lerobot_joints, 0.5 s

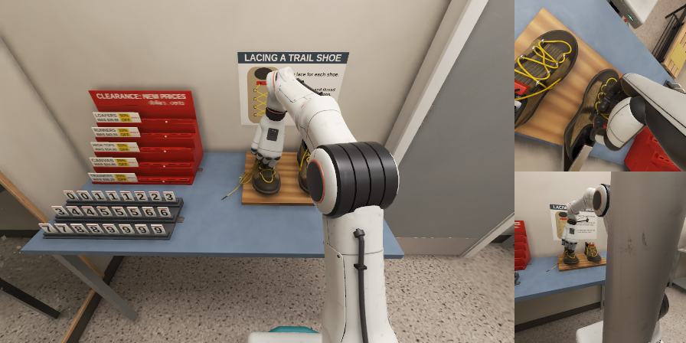R joints -9 27 67 -21 99 160, 719 119 119, 63 10 -77, -78 13 -62, 6, tips 25 46 154, 25 86 157, 9 61 105, -14 58 92, -31 56 82. Torso joints 309. Base. Camera 27 158 587, 78 1 -63, 2 -100 0
{"j1.pos": -9.0, "j2.pos": 27.1, "j3.pos": 66.9, "j4.pos": -21.4, "j5.pos": 99.1, "j6.pos": 160.2, "grip.pos": 5, "thumb_x.pos": 25.0, "thumb_y.pos": 45.9, "thumb_z.pos": 154.2, "index_x.pos": 25.1, "index_y.pos": 85.7, "index_z.pos": 156.7, "middle_x.pos": 9.1, "middle_y.pos": 61.3, "middle_z.pos": 105.0, "ring_x.pos": -13.8, "ring_y.pos": 57.7, "ring_z.pos": 92.4, "little_x.pos": -30.5, "little_y.pos": 55.8, "little_z.pos": 82.1, "t1.pos": 309.5, "forward.pos": 0.0, "left.pos": 0.0, "turn_left.pos": 0.0}

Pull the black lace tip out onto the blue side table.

{"j1.pos": -10.2, "j2.pos": 25.1, "j3.pos": 67.7, "j4.pos": -22.1, "j5.pos": 100.5, "j6.pos": 161.0, "grip.pos": 3, "thumb_x.pos": 23.9, "thumb_y.pos": 48.4, "thumb_z.pos": 155.1, "index_x.pos": 24.8, "index_y.pos": 85.0, "index_z.pos": 156.5, "middle_x.pos": 9.1, "middle_y.pos": 61.4, "middle_z.pos": 105.3, "ring_x.pos": -13.7, "ring_y.pos": 56.6, "ring_z.pos": 93.6, "little_x.pos": -29.6, "little_y.pos": 55.6, "little_z.pos": 85.1, "t1.pos": 309.4, "forward.pos": 0.0, "left.pos": 0.1, "turn_left.pos": 0.0}
